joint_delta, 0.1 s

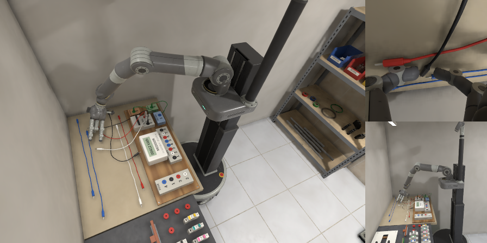R joints 13 76 -22 75 -81 -41 9, 745 -241 869, 47 14 -87, -2 99 16, 24, tips 0 -24 157, 30 125 157, 0 23 160, -30 124 157. Torso joints 967. Base. Camera 639 679 1952, -34 -55 -76, -91 40 11

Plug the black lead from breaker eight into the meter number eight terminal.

R500503501497499499501499t500500501i500500501m500498500r500500500 B500500500
